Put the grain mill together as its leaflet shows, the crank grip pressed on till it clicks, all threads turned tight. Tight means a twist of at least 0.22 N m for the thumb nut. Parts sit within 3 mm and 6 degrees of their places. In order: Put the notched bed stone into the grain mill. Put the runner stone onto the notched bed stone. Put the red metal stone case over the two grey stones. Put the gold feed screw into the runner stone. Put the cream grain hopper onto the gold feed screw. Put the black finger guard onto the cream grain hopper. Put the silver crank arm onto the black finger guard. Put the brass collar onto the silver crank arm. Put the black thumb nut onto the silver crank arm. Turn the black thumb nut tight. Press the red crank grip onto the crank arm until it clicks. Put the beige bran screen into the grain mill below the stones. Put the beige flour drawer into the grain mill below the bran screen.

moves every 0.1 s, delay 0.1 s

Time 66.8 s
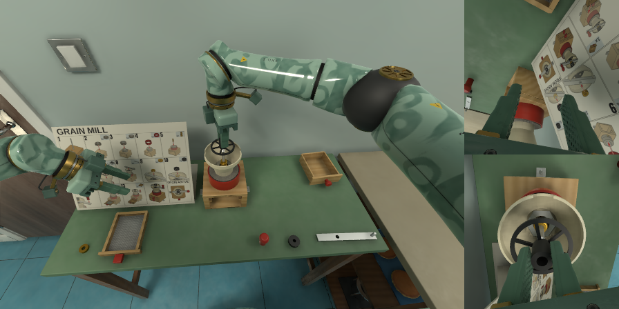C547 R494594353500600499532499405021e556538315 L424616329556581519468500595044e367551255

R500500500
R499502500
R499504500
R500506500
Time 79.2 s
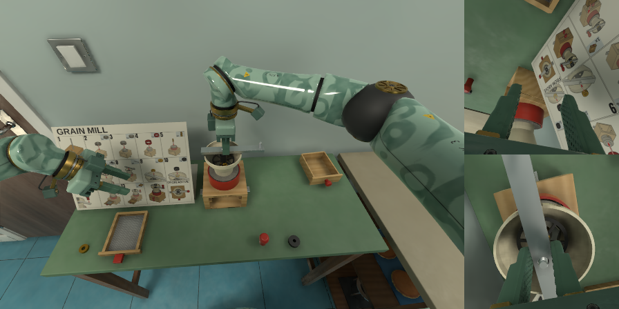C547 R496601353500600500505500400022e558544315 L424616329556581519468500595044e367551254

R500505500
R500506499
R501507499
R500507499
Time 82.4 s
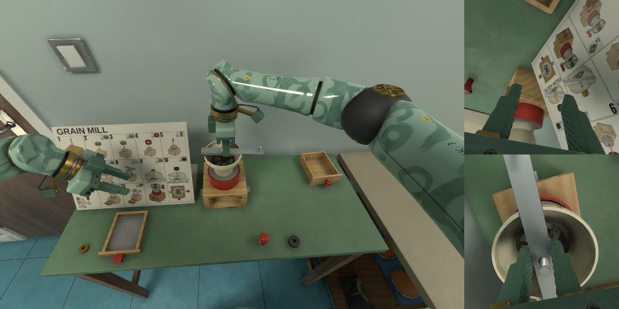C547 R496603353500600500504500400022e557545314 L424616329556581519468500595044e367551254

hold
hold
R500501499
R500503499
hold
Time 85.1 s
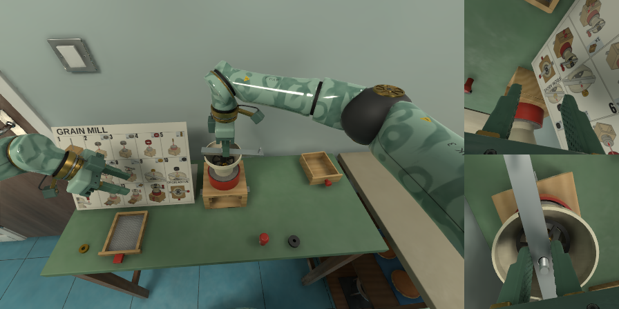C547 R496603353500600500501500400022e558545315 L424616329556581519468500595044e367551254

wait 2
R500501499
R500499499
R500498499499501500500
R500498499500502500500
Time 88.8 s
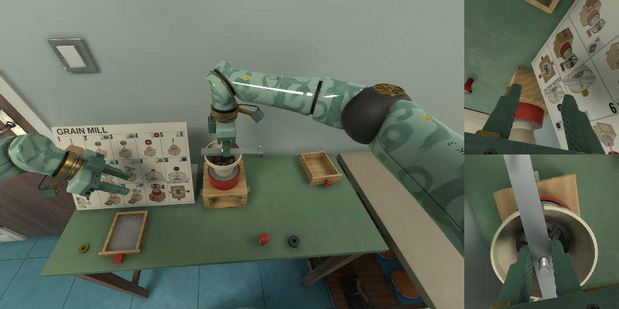C547 R496603353500600500508500400022e557544315 L424616329556581519468500595044e367551255

R500506499
R500507499
R501506499
R500499500500500500500
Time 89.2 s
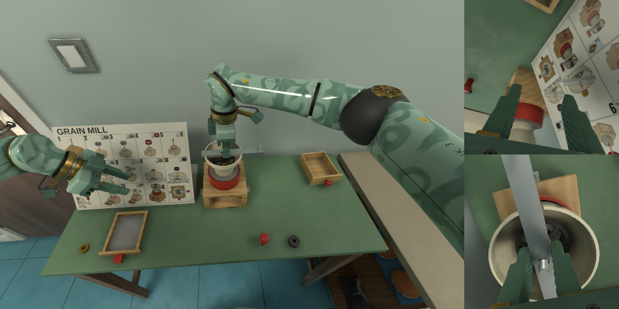C547 R496604353500600500508500400022e557545315 L424616329556581519468500595044e367551255

hold
hold
R501500499
hold
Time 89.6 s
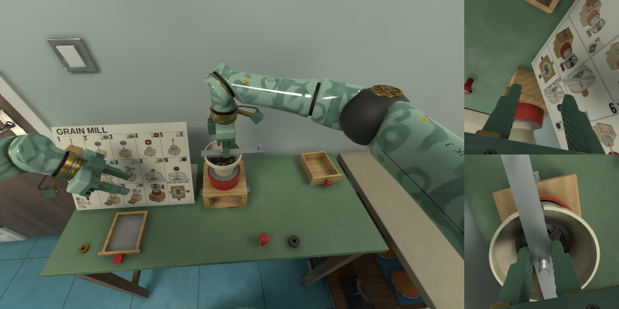C547 R496604353500600500508500400022e557545315 L424616329556581519468500595044e367551254

hold
hold
R500501499
R500502499
R500503499
R500504499
R500505499
R500505499499500501500
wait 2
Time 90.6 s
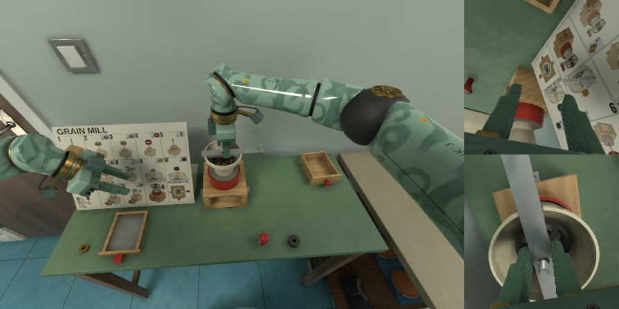C547 R496604353500600500508500400022e557545315 L424616329556581519468500595044e367551255

R501505500
hold
R501505499
hold
R501505498
R500505498
hold
R499505499
R499505500
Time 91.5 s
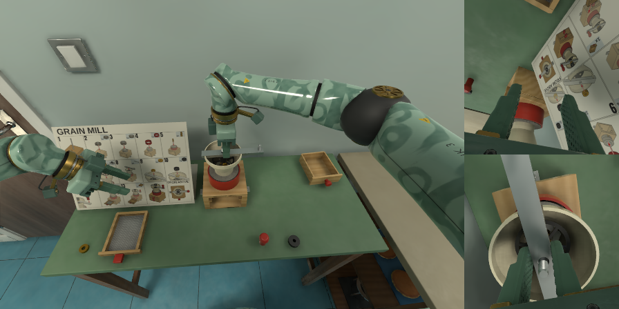C547 R496604353500600500508500400022e558545315 L424616329556581519468500595044e367551255

hold
R500505501
hold
R501505501
R502505501
R502505500
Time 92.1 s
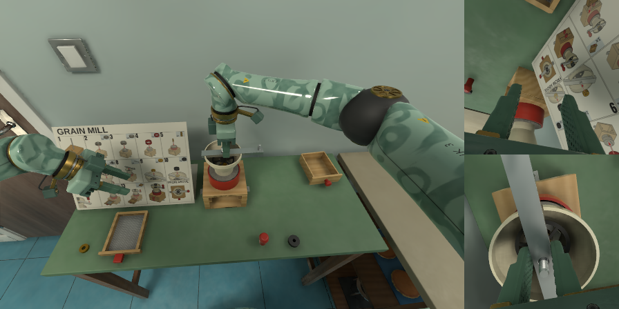C547 R496604353500600500508500400022e557545315 L424616329556581519468500595044e367551255

R502505499
R502505498
R501505497
R500505497
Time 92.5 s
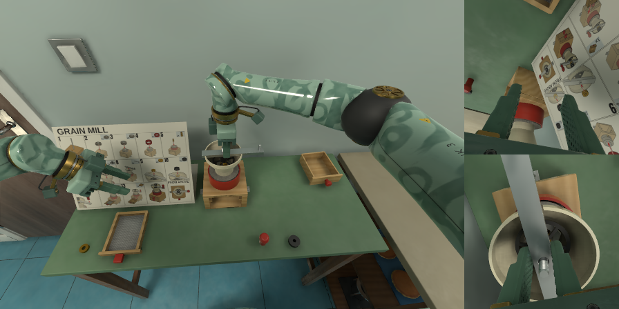C547 R496604353500600500508500400022e558545315 L424616329556581519468500595044e368551255

R499505498
R499505499
R500505500
hold
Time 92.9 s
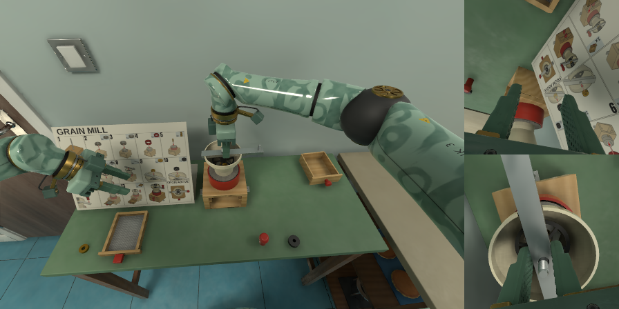C547 R496604353500600500508500400022e557545315 L424616329556581519468500595044e367551255

hold
R501503500
R500502500
R500501500
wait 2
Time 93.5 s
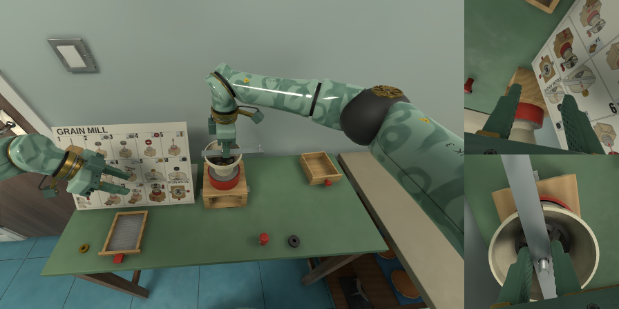C547 R496604353500600500508500400022e557545315 L424616329556581519468500595044e367551255

R500502500
hold
R500503500
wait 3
R501503500
hold
R501503499
R500503499
R499503499
hold
R499503500
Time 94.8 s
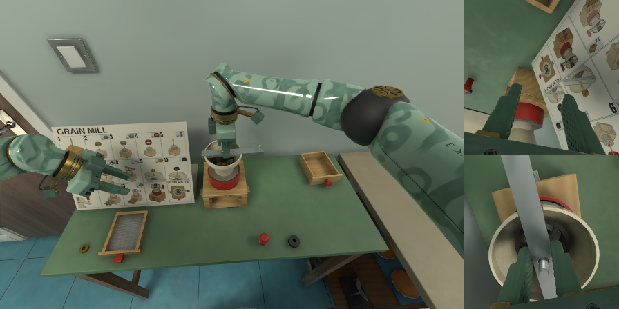C547 R496604353500600500508500400022e557545315 L424616329556581519468500595044e367551255

hold
R499502501
hold
R500503501
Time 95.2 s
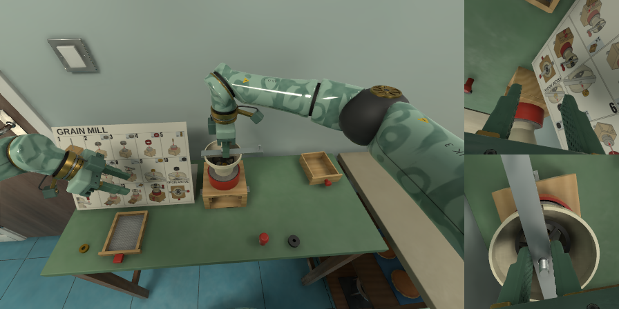C547 R496604353500600500508500400022e557545315 L424616329556581519468500595044e367551255

R501503501
hold
R502503501
R503503500
hold
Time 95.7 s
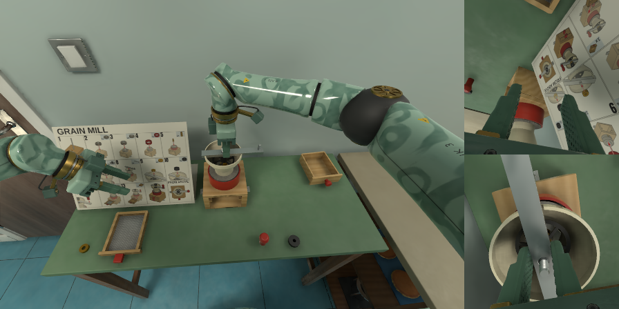C547 R496604353500600500508500400022e557545315 L424616329556581519468500595044e367551255

R503503499
R502503498
hold
R502503497
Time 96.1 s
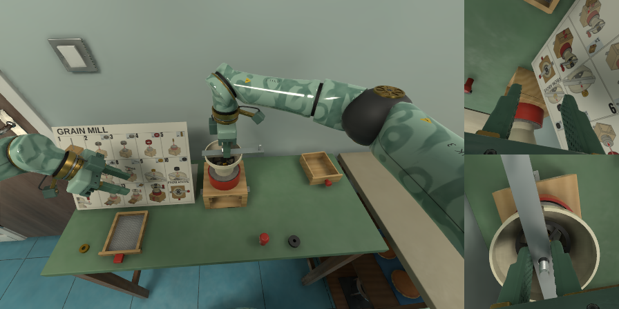C547 R496604353499600500508500400022e558545315 L424616329556581519468500595044e368551255

R501503496
R500503497
hold
R499503496
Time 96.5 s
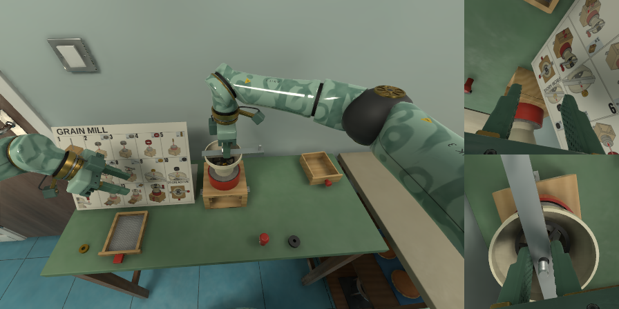C547 R496604353500600500508500400022e558545314 L424616329556581519468500595044e367551254

R498502496
R497503497
R496503497
R496503497
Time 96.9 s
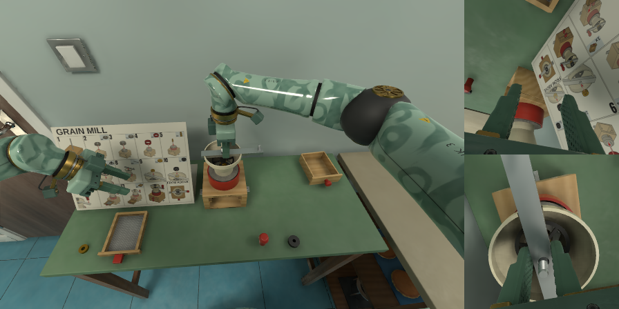C547 R496604353500600500508500400022e557545315 L424616329556581519468500595044e367551254

R496503498
R496502499
R495502500
hold
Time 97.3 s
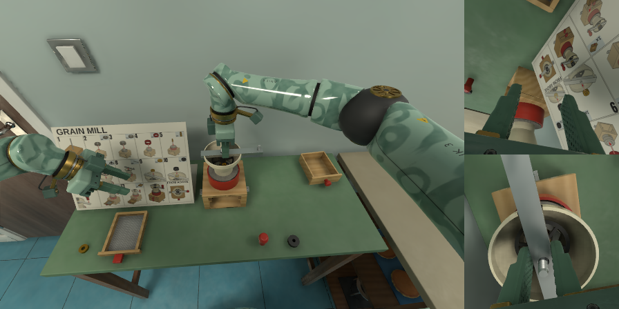C547 R495604353500600500507500400022e556545315 L424616329556581519468500595044e367551255

R496503501
R498503501
R499502501500499500500
R501502500
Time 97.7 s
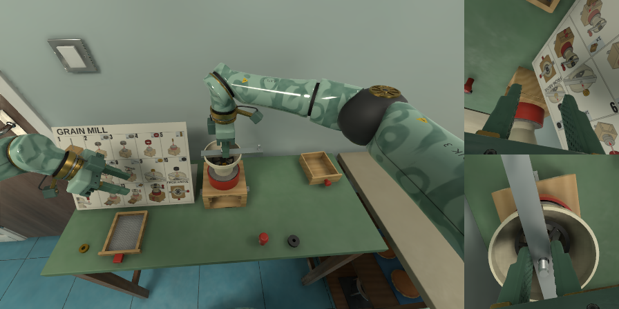C547 R496604353500600500508500400022e556545315 L424616329556581519468500595044e367551255

R502502499
R503503499
R503503498500500500500
hold
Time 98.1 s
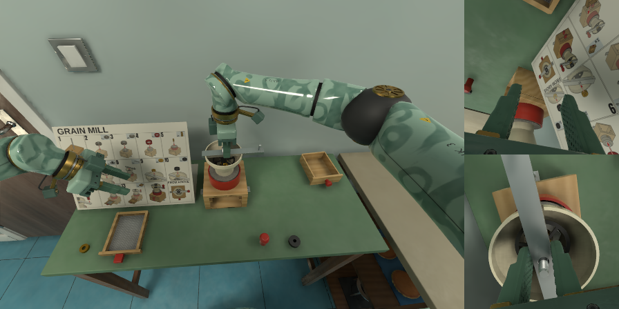C547 R496604353500600500509500400022e558545315 L424616329556581519468500595044e368551255

hold
R502503499
R503503499
hold
R505503499
hold
R506503499
hold
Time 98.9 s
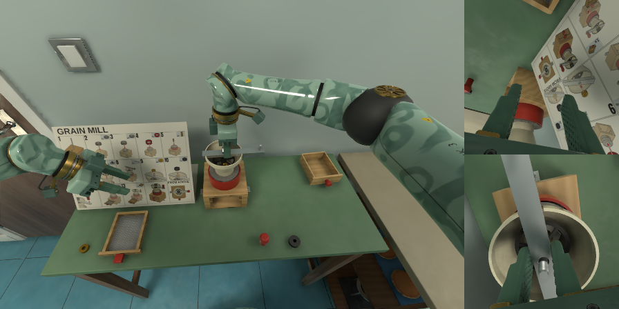C547 R497604353500600500509500400022e559545315 L424616329556581519468500595044e368551255

R504503500
R502504500500500500500
hold
R503504500500501501500
R505502500
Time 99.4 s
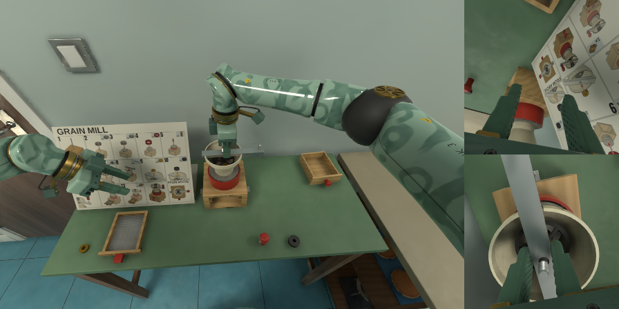C547 R496604353499600501509501400022e558545315 L424616329556581519468500595044e368551255

R506501499
R507501498
R507502497
hold
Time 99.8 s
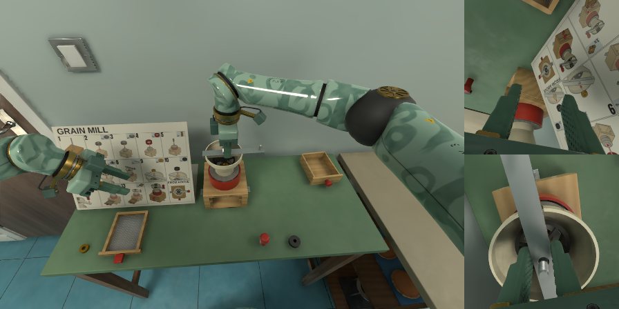C547 R497604353498600501508501400022e561546314 L424616329556581519468500595044e368551254

R505503497
R502503498
R500503500
R499503501499500499500
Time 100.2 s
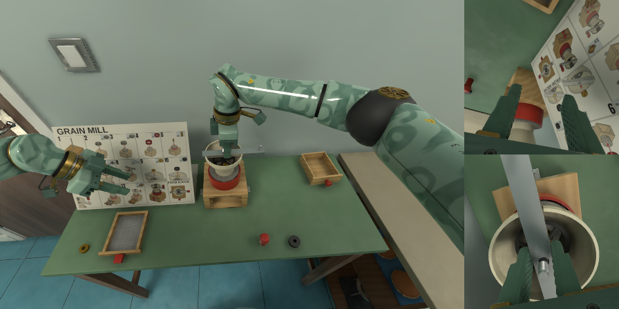C547 R497604353498600501508501400022e560546315 L424616329556581519468500595044e368551254

R498503501
R498503502500499499500
hold
R499503500
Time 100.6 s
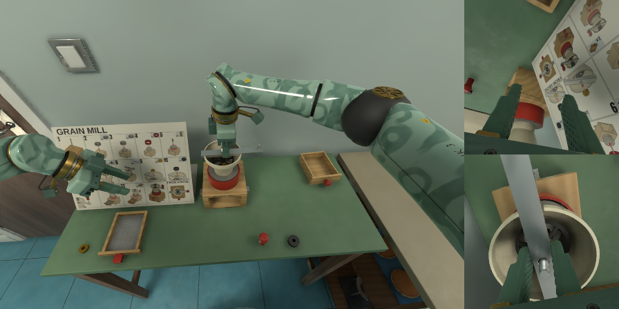C547 R496604353498600500508500400022e558546315 L424616329556581519468500595044e367551255

R500502500
hold
R499503499
R498502498
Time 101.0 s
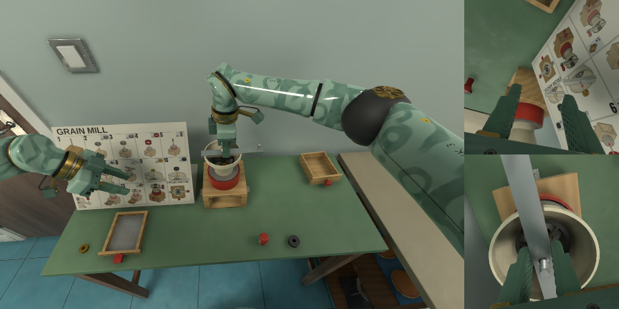C547 R496604353498600500509500400022e558545315 L424616329556581519468500595044e367551255

hold
R498503498
R497503497
R496502496
R495502495
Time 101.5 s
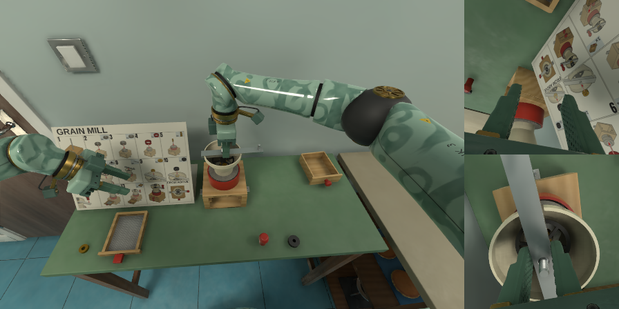C547 R496604353498600501509501400022e558545315 L424616329556581519468500595044e367551255

R494503495
hold
R497502496
R498502497
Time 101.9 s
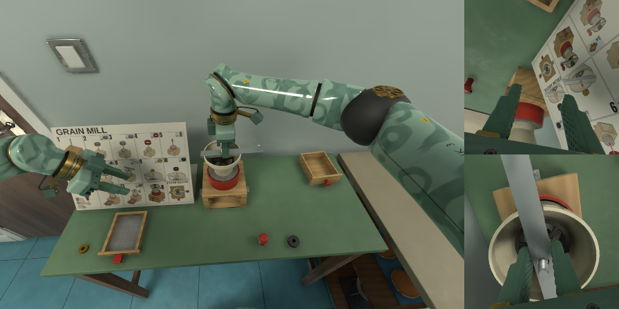C547 R495604353499600501508501400022e557545315 L423616329556581519468500595044e367551254

R499503498
R499502499500500500500
R500501499
R501499500
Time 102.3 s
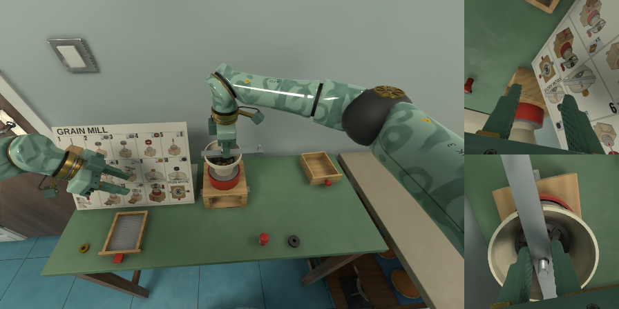C547 R496604353499600501509501400022e558545315 L424616329556581519468500595044e367551255

R502499500
R502501500
R501502500
R501503500
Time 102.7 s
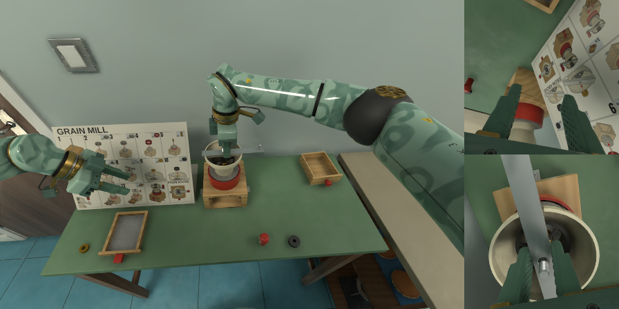C547 R496604353499600501509501400022e559545315 L424616329556581519468500595044e367551255

R498503504500499500500
R497503505
R498503505
R499503506501500500500
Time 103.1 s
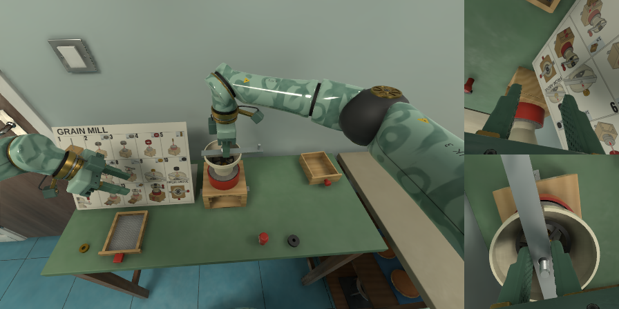C547 R496605354499600500509500400022e557545315 L424616330556581519468500595044e367551255

R499502506
R500501505
R501500503
R502499501
R502500499
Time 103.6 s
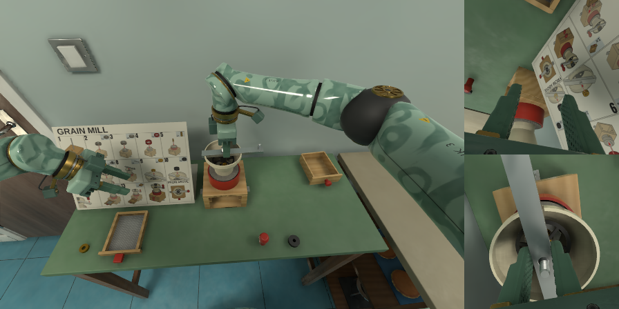C547 R496604353499600500509500400022e558545315 L424616329556581519468500595044e367551255

R502501498
R502502498
hold
R501503499500499500500
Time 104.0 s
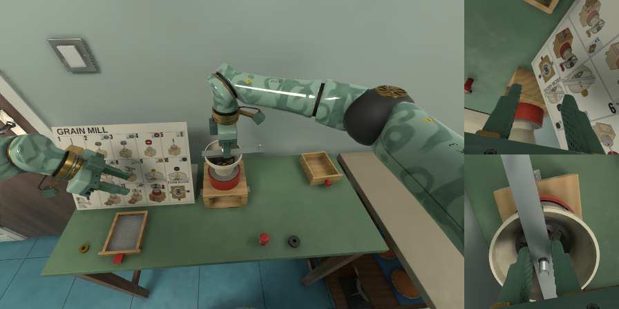C547 R496604353499600501509501400022e559545315 L424616329556581519468500595044e368551255

hold
R500503499
hold
R501503500
R502503500
R503503500
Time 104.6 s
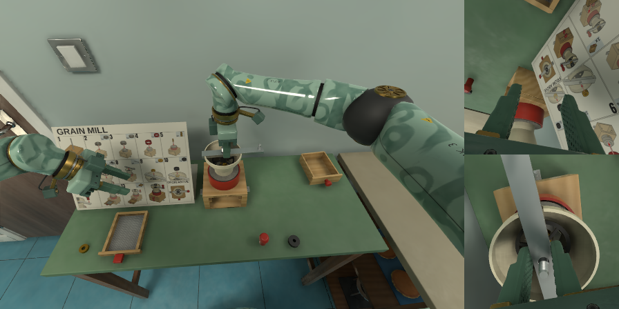C547 R496604353499600501510501401022e559545315 L424616329556581519468500595044e367551255

R503503501
R504503501
R505503501
R506503502
R508503502
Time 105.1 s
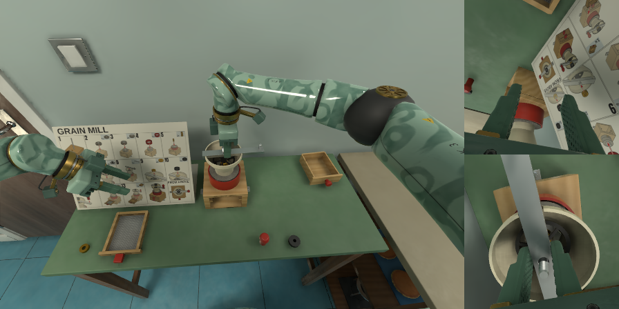C547 R497604353498600501510501401022e560545315 L424616329556581519468500595044e368551255

R509503502
R508503501
R506503501
R504503501500501498500
